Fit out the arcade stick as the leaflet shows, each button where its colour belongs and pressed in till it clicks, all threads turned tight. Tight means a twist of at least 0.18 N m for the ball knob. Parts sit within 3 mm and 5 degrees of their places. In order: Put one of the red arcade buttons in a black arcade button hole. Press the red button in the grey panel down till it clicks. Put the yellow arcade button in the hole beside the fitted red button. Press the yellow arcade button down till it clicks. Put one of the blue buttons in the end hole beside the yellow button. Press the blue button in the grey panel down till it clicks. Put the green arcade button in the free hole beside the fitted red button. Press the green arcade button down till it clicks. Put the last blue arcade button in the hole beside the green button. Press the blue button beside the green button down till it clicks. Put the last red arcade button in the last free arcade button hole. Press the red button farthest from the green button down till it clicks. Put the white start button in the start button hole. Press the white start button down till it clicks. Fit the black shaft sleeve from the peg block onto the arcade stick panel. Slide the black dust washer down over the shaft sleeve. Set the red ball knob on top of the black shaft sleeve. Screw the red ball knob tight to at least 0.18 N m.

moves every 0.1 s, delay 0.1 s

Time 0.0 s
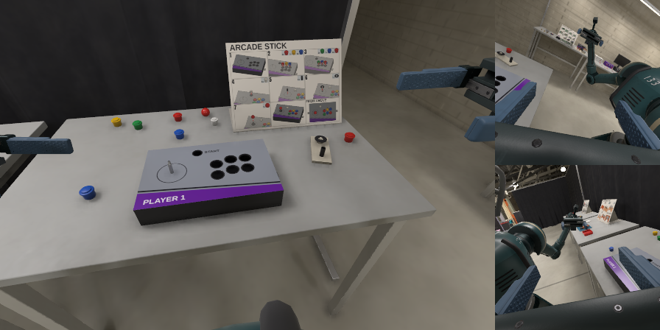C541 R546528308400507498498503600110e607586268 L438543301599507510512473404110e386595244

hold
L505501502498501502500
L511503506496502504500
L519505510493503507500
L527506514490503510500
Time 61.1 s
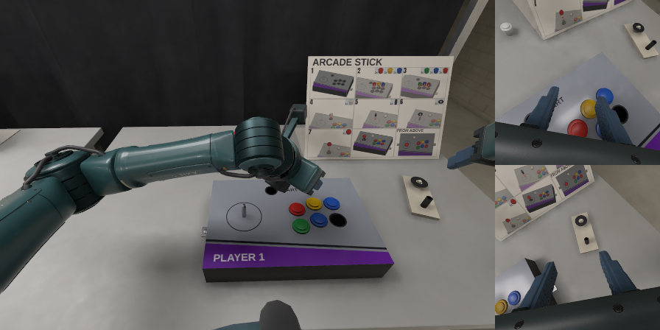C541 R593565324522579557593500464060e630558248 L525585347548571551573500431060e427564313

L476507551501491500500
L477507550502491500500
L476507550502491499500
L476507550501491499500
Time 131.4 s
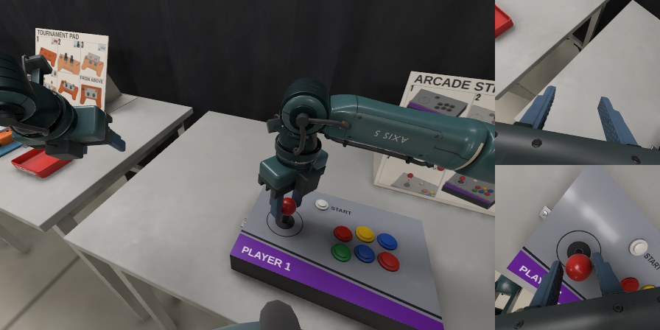C541 R517592322500600500569500572042e588546300 L427566341491579561599500516060e371546271

R500500500501447500500
R500500500501447500500
R501500500500447500500
R500500500500446500500
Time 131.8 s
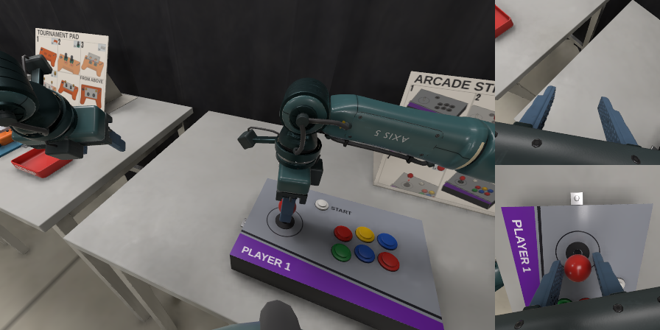C541 R517592322500600500495500600042e589546299 L427566341491579561599500516060e371546271

R500500500501446500500
R500500500501447500500
R500500500500447500500
R500500500500447500500
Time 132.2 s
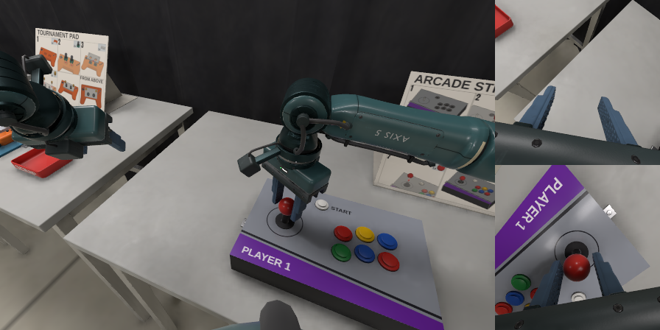C541 R517592322500600500424500565042e589545299 L427566341491579561599500516060e371546271

R500500500501447500500
R500500500501447500500
R500500500500446500500
R500500500500446500500
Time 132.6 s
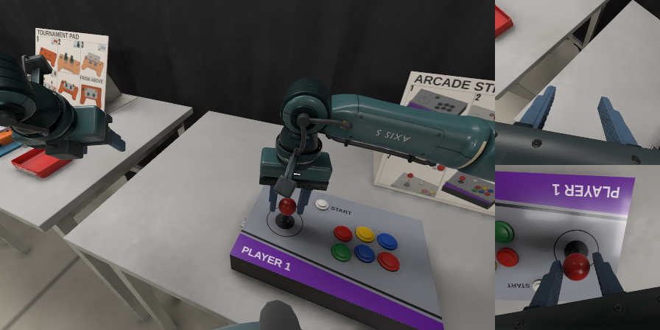C541 R517592322500600500401500489042e589545299 L427566341491579561599500516060e371546271

R500500500501447500500
R500500500501447500500
R501500501501455500500
R500500501500476500500
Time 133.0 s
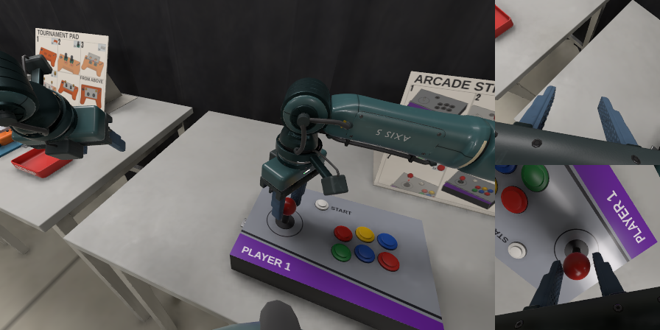C541 R517592322499600500438499421042e589545299 L427566341491579561599500516060e371546271

R500500500
hold
hold
R500500500500500500460
R500500500500500500460
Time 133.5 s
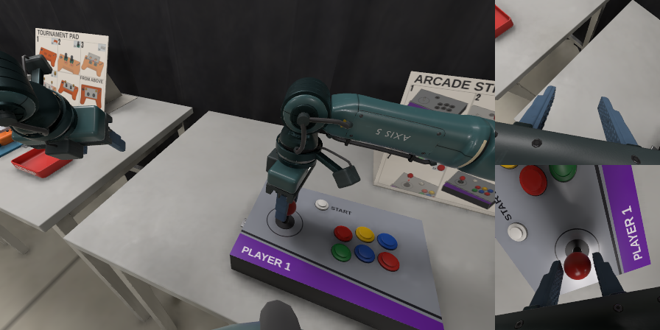C541 R517592322499600499449499414042e589545299 L427566341491579561599500516060e371546271

R500500500500500500460
R500500500500500500490
R500500500500500500490
R500500500500500500490
R500500500500509500490
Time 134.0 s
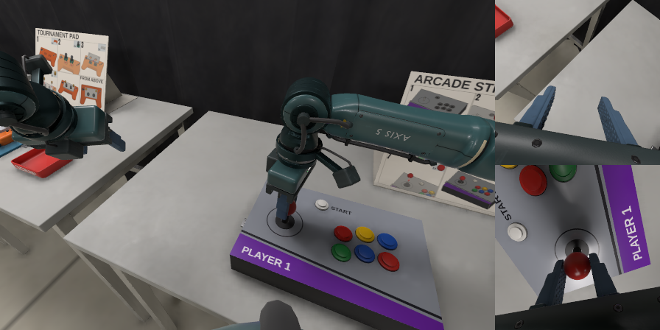C541 R517592322499600499449499414033e589545299 L427566341491579561599500516060e371546271

R500500500500530500500
R500500500500547500500
R500500500499552500500e500498500
R500500500499553500500
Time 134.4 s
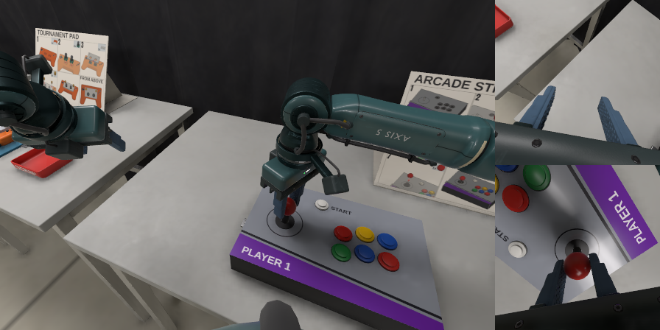C541 R517592322500600500414500449033e589545299 L427566341491579561599500516060e371546270

R500500500499553500500
R499500500499553500500
R499500500499554500500
R499500500500554500500
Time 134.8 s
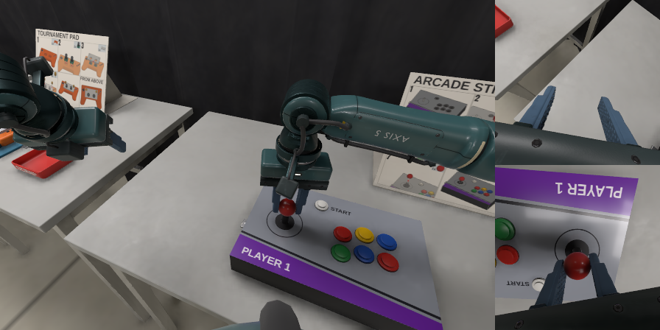C541 R517593322500600499407500537033e589546299 L427567341491579561599500516060e371546270

R499500500500553500500
R499500500500548500500
R498500500500535500500
R498500500500522501500
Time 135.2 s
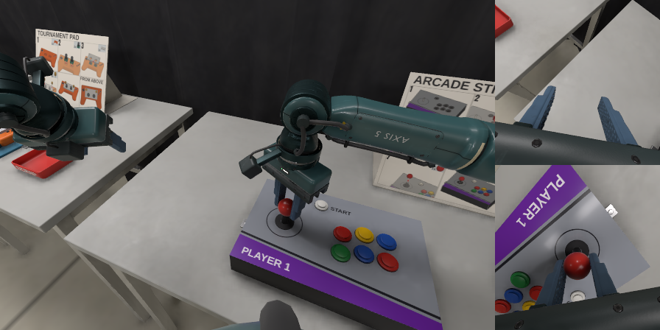C541 R517593322500600500448500585033e589546299 L427567341491579561599500516060e371546270

R498500500500518501500
R498500500500518500500
R498500500500518500500
R498500501500523501500
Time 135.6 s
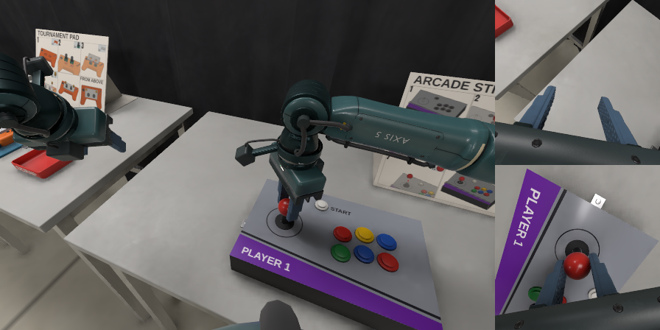C541 R517593322500600500474500597033e589546299 L427567341491579561599500516060e371546270

R498500501500537501500
R498500501499548501500
R498500501499552500500e499497501
R498500501500553500500
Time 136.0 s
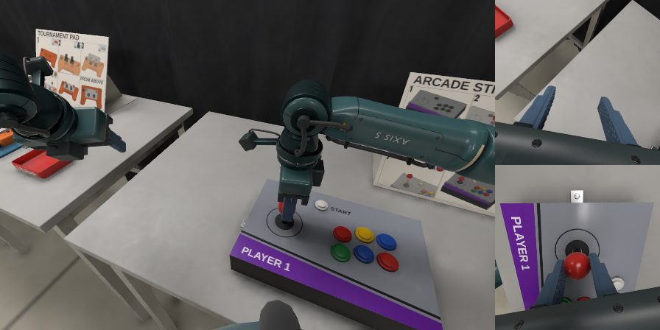C541 R517592322500600500534500594033e589546299 L427567341491579561599500516060e371547271

R498500501500553501500
R498500502500548501500
R498500502500534500500
R499500502500523501500
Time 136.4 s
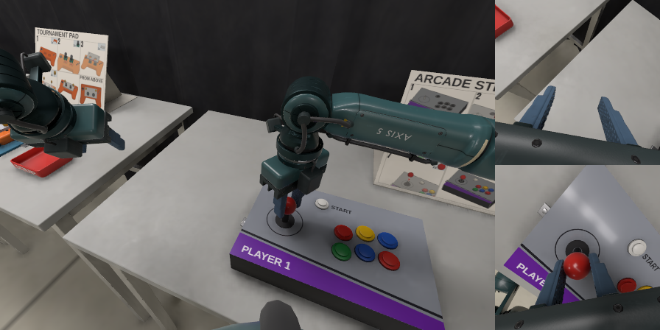C541 R517591322500600499588500547033e589545300 L427566341491579561599500516060e371546271

R499500502500518501500
R499500502500518500500
R499500502500518501500
R499500502500523501500
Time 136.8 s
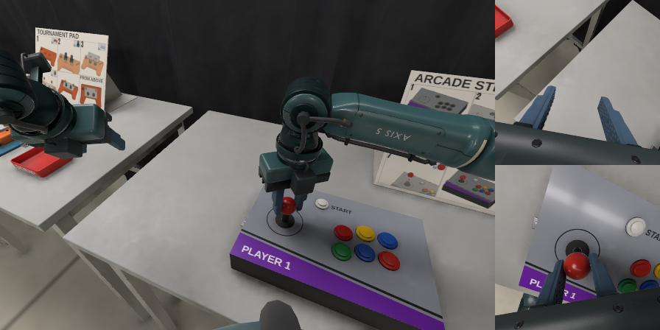C541 R517591322500600499598500520033e589545300 L427566341491579561599500516060e371546271

R499501502500537500500
R499501502500548500500
R499501502500553500500
R500501502500554500500
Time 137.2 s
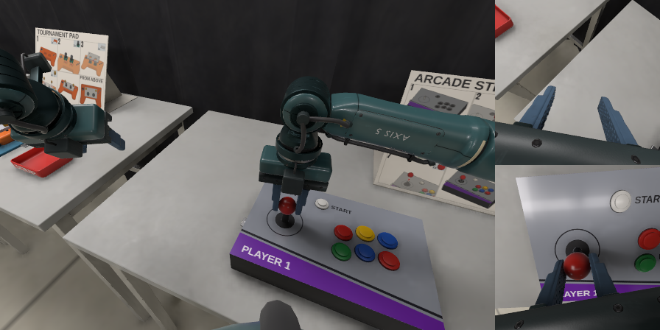C541 R517591322500600499592500461033e589546300 L427566341491579561599500516060e371546271

R500501502500553500500
R500501502500553500500
R500501502500554500500
R500501501500545500500
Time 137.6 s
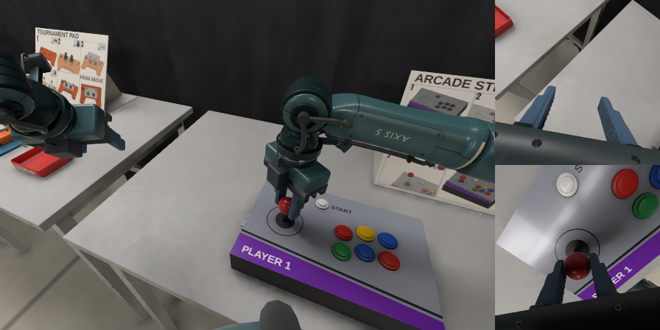C541 R517591322500600500535500406033e589546300 L427566341491579561599500516060e371546271

R500501501500525500500
hold
hold
R500501501500500500510
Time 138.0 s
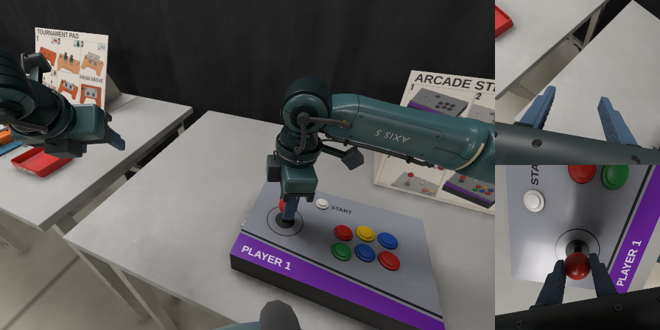C541 R517591322500600500504500400033e589546300 L427566341491579561599500516060e371546271

hold
hold
hold
R500499500500498500500
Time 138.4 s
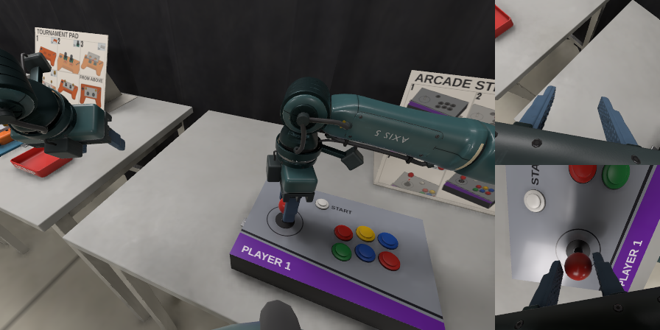C541 R517592322500600500503500400043e589547299 L427566341491579561599500516060e371546271

R500499500500481500500
R500500500500460500500
R500500500500450500500
R500500500501447500500
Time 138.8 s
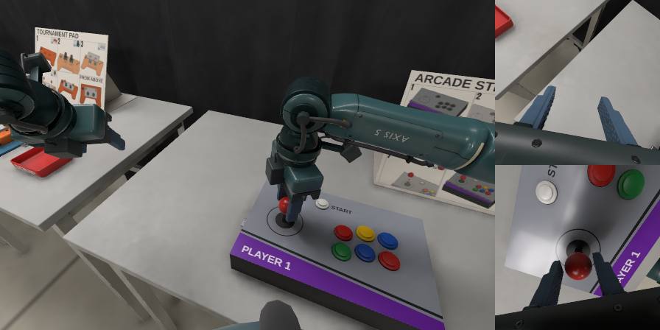C541 R517592322500600499551499414043e589546299 L427566341491579561599500516060e371546271

R500500500501446500500
R501500500501446500500
R501500500500446500500
R500500500500446500500
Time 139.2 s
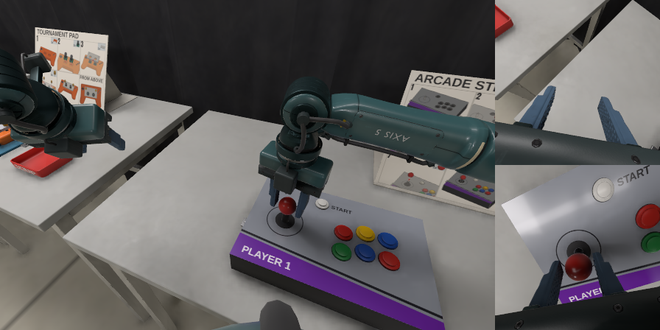C541 R517592322500600500595500469043e589546299 L427566341491579561599500516060e371546271

R500500500501447500500
R500500500501446500500
R500500500501447500500
R500500500500447500500
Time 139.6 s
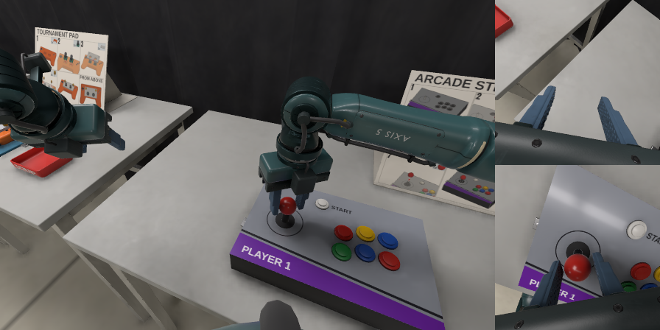C541 R517592322500600500588500548043e589546299 L427566341491579561599500516060e371546271

R500500500500447500500
R500499500501446500500
R500499500501446500500
R501500500501447500500
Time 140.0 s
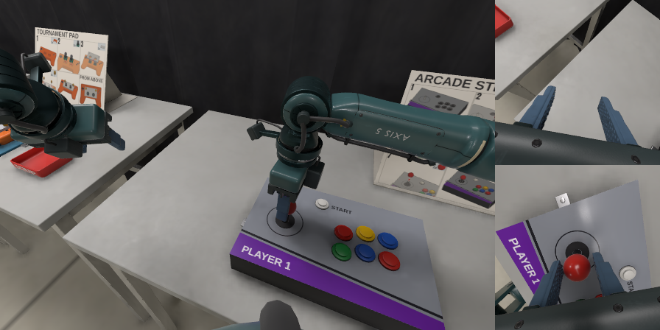C541 R517591322500600500515500599043e589545299 L427566341491579561599500516060e371546271

R500501500500447500500
R500500500500447500500
R500500500501446500500
R500500500501446500500
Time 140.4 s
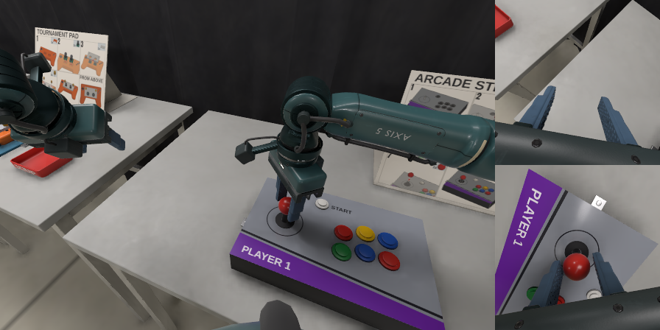C541 R517591322500600500447500585043e589545299 L427566341491579561599500516060e371546271

R500500500500447500500
R500500500500447500500
R500499500501446500500e500495500
R500499500501447500500
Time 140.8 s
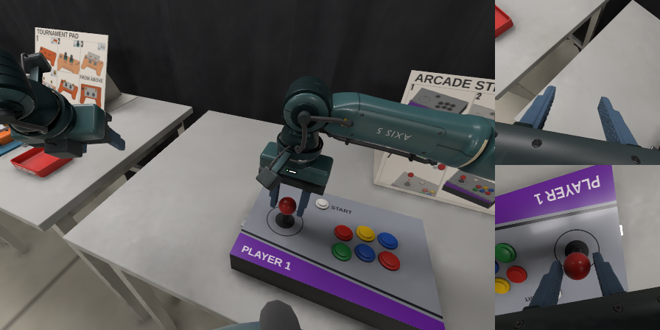C541 R517592322500600499402500519043e589544299 L427566341491579561599500516060e371546271

R500500500501446500500
R501501500500446499500
R501500500500447499500
R500500500501448500500
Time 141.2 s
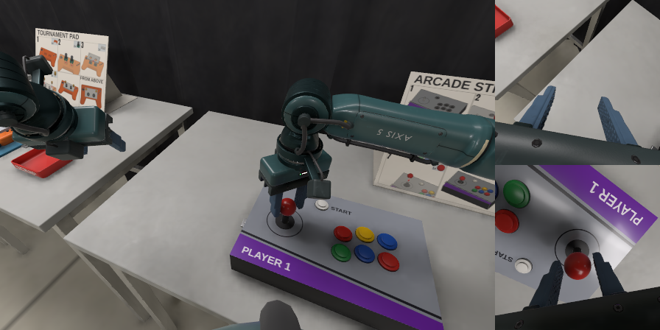C541 R517592322500600499419500442043e589544299 L427567341491579561599500516060e371546270

R500500500501465500500
R500500500500487500500
hold
R500500501500500500500
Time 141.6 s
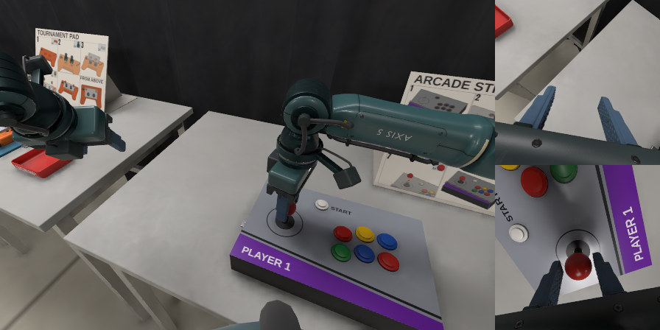C541 R517592322500600500449500414043e589544299 L427566341491579561599500516060e371546270

hold
R500500500500500500460
R500500500500500500460
R500500500500500500461
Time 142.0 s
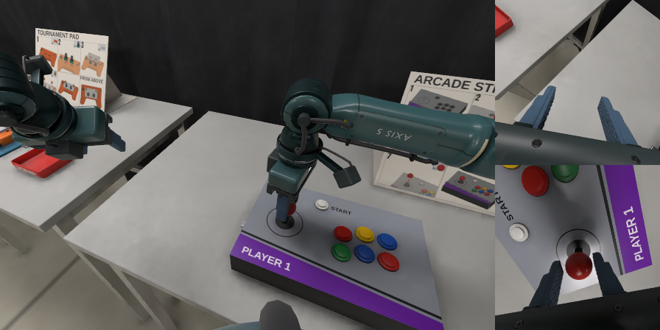C541 R517592322500600500449500414035e589544299 L427566341491579561599500516060e371546270

hold
R501500501500502500500
R501500501500519500500
R501500501500540500500
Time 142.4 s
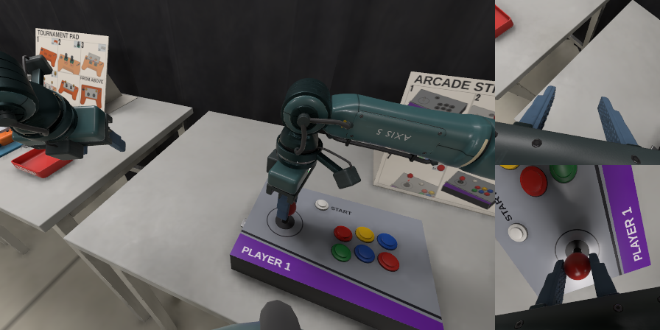C541 R517592322500600499445499416033e589544299 L427566341491579561599500516060e371546271

R501500501500551500500
R501500501499554500500
R500500501499554500500
R500500501499555500500
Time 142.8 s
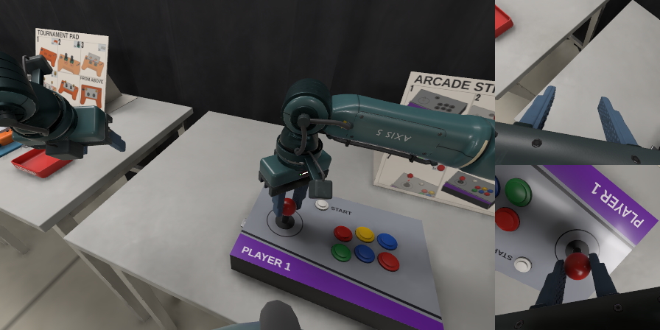C541 R517592322500600499401500486033e589545299 L427566341491579561599500516060e371546271

R500500501500555500500
R500500501500554500500
R500500501500554500500
R500500501500555500500
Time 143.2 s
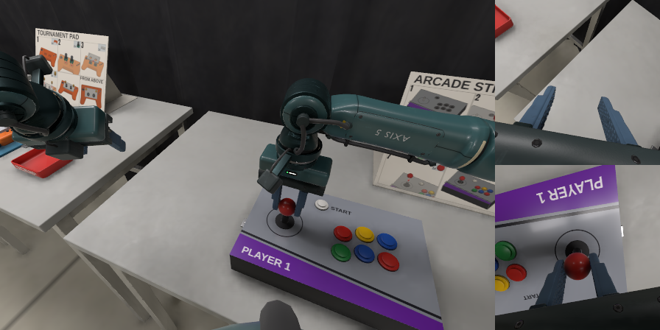C541 R517592322500600500416500554032e589545299 L427566341491579561599500516060e371546271

R500500501500554500500
R500500501500553501500
R500500501500542501500
R500500501500528500500
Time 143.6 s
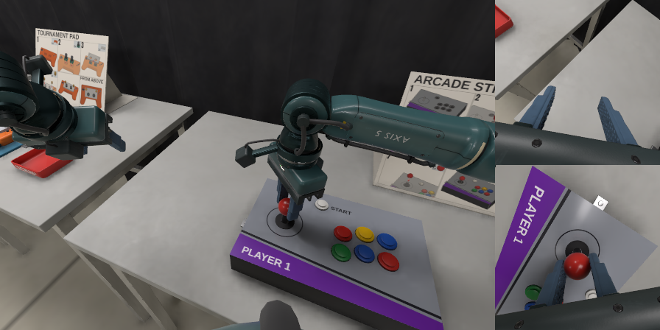C541 R517592322500600500479500598033e589546299 L427566341491579561599500516060e371546271

R500500501500520500500
R500500501500518500500
R500500501500519500500
R500500501499519500500
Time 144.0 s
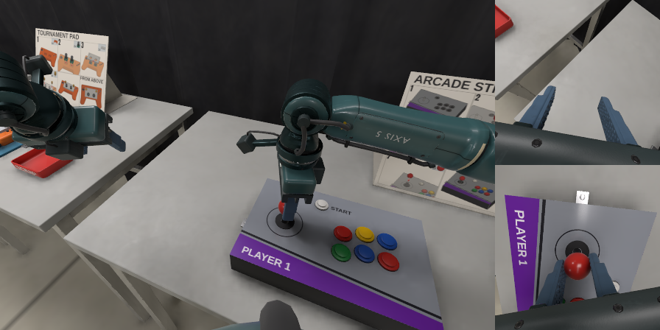C541 R517592322500600500514500599032e589546299 L427566341491579561599500516060e371546271

R500500501499518500500e501496500
R500500501500518500500
R500500501500518500500
R500500501500518500500
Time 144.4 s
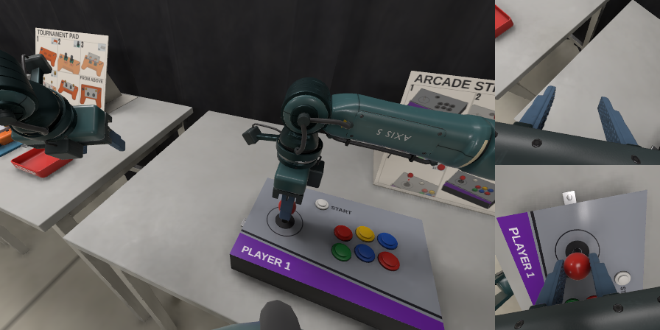C541 R517592322500600500537500593032e589545299 L427566341491579561599500516060e371546271

R500500501500518500500
R500500501500519500500
R500500501499530501500
R500500501499545501500
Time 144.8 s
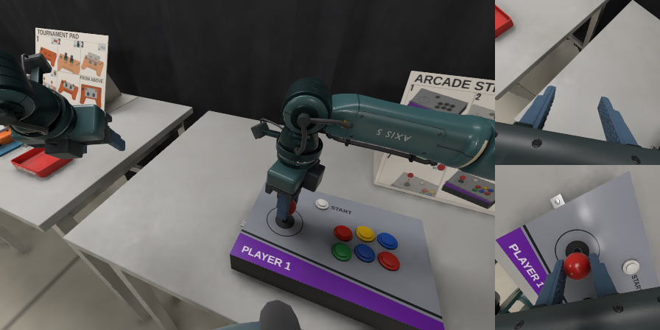C541 R517592322500600500562500578032e589545299 L427566341491579561599500516060e371546271

R500500501499553500500
R500500502499553500500
R500500502500554501500
R500500502500554500500
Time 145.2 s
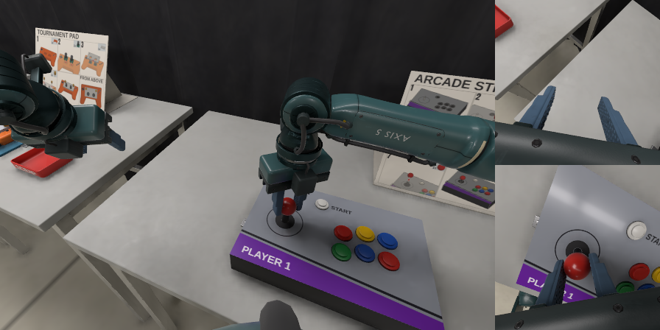C541 R517592322500600499599500513033e589546300 L427566341491579561599500516060e371546271

R500500502500555500500
R500500502500554500500
R501500502500554500500
R501500502500555500500
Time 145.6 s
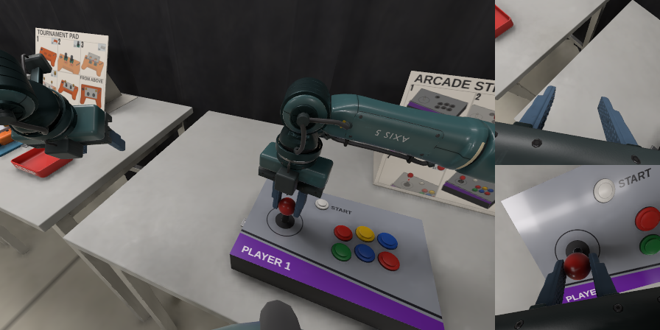C541 R517592322500600499577500436032e589546300 L427566341491579561599500516060e371546271

R501500501500554500500
R501500501500553500500
R501500501500536500500
R501500501500514500500
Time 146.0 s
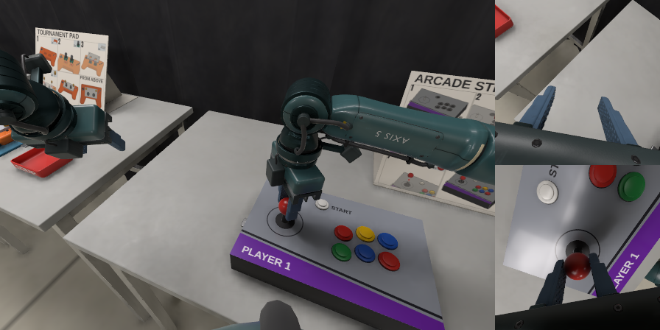C541 R517592322500600500507500400032e589547299 L427566341491579561599500516060e371546271

hold
hold
R501500501500500500510
hold
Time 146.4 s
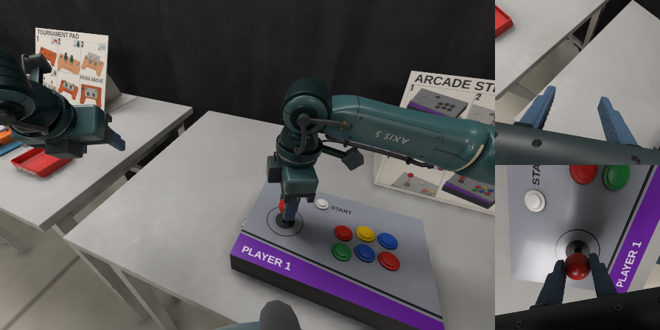C541 R517592322500600500505500400033e589547299 L427566341491579561599500516060e371546271

hold
hold
R500500500500492500500
R500500500500471500500
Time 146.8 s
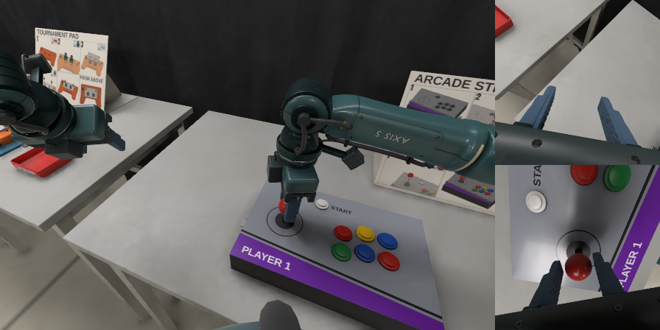C541 R517592322500600500506500400042e589547299 L427566341491579561599500516060e371546271

R500500500500454500500
R500500500500448500500
R500500500500446500500
R500500500501447500500
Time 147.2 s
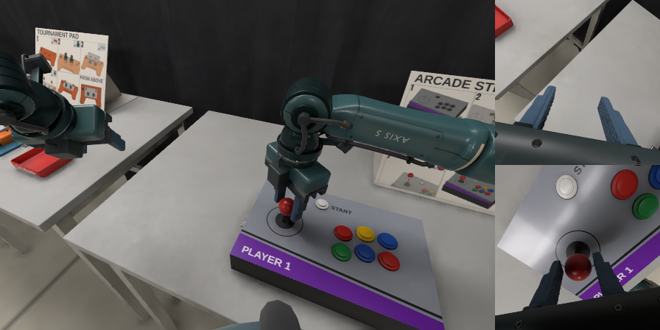C541 R517592322500600499568499427042e589547299 L427566341491579561599500516060e371546271

R499500500501447500500
R500500500500447500500
R500500500500447500500
R500500500501446500500
